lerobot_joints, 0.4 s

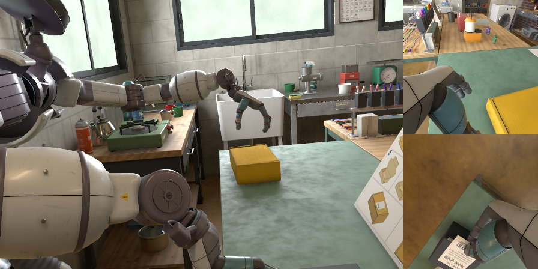R joints 128 105 -117 119 55 -42 -141, 583 -651 898, 95 -17 -25, -25 5 -97, 0, tips 22 48 153, 25 64 155, 9 54 89. L joints 95 51 -59 78 92 -64 20, 863 292 950, -23 -47 -85, -97 17 16, 94, tips 21 0 153, 30 -115 155, 5 -115 155. Torso joints 415. Base. Camera 388 -1119 1280, 17 96 -23, 98 -20 -9
{"right_j1.pos": 128.0, "right_j2.pos": 105.3, "right_j3.pos": -116.8, "right_j4.pos": 119.2, "right_j5.pos": 55.3, "right_j6.pos": -42.4, "right_j7.pos": -141.1, "right_grip.pos": 0, "right_thumb_x.pos": 21.5, "right_thumb_y.pos": 47.7, "right_thumb_z.pos": 153.3, "right_index_x.pos": 25.4, "right_index_y.pos": 64.2, "right_index_z.pos": 155.0, "right_middle_x.pos": 8.9, "right_middle_y.pos": 53.6, "right_middle_z.pos": 88.6, "left_j1.pos": 95.0, "left_j2.pos": 50.9, "left_j3.pos": -59.3, "left_j4.pos": 77.6, "left_j5.pos": 92.2, "left_j6.pos": -63.9, "left_j7.pos": 20.5, "left_grip.pos": 79, "left_thumb_x.pos": 21.1, "left_thumb_y.pos": -0.4, "left_thumb_z.pos": 153.4, "left_index_x.pos": 29.7, "left_index_y.pos": -115.1, "left_index_z.pos": 154.8, "left_middle_x.pos": 5.4, "left_middle_y.pos": -115.3, "left_middle_z.pos": 154.7, "t1.pos": 414.7, "forward.pos": 0.0, "left.pos": 0.0, "turn_left.pos": 0.0}

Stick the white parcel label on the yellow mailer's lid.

{"right_j1.pos": 126.6, "right_j2.pos": 108.4, "right_j3.pos": -115.3, "right_j4.pos": 122.1, "right_j5.pos": 55.1, "right_j6.pos": -42.9, "right_j7.pos": -141.8, "right_grip.pos": 0, "right_thumb_x.pos": 22.6, "right_thumb_y.pos": 57.4, "right_thumb_z.pos": 150.4, "right_index_x.pos": 26.8, "right_index_y.pos": 56.5, "right_index_z.pos": 152.6, "right_middle_x.pos": 8.9, "right_middle_y.pos": 53.6, "right_middle_z.pos": 81.7, "left_j1.pos": 95.0, "left_j2.pos": 51.0, "left_j3.pos": -59.3, "left_j4.pos": 77.7, "left_j5.pos": 92.2, "left_j6.pos": -63.9, "left_j7.pos": 20.5, "left_grip.pos": 79, "left_thumb_x.pos": 20.9, "left_thumb_y.pos": -0.9, "left_thumb_z.pos": 153.4, "left_index_x.pos": 29.6, "left_index_y.pos": -115.3, "left_index_z.pos": 154.8, "left_middle_x.pos": 5.4, "left_middle_y.pos": -115.5, "left_middle_z.pos": 154.7, "t1.pos": 414.7, "forward.pos": 0.0, "left.pos": 0.0, "turn_left.pos": 0.0}
